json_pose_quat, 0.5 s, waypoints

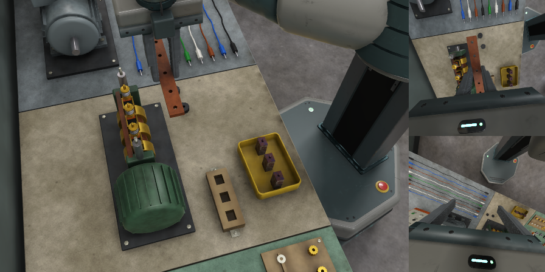R 322 -301 399, 0 0 -100, 0 100 0, 128. L 608 -68 208, -1 0 -100, -96 28 1, 25. Camera 809 380 763, -29 -45 -85, -85 52 2
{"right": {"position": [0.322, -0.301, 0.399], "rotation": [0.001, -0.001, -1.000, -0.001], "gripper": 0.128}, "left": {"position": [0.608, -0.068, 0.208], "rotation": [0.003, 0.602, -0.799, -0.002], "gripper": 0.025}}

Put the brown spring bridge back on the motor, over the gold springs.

{"right": {"position": [0.323, -0.301, 0.399]}, "left": {"position": [0.691, -0.058, 0.211], "rotation": [-0.001, 0.602, -0.799, 0.000], "gripper": 0.000}}
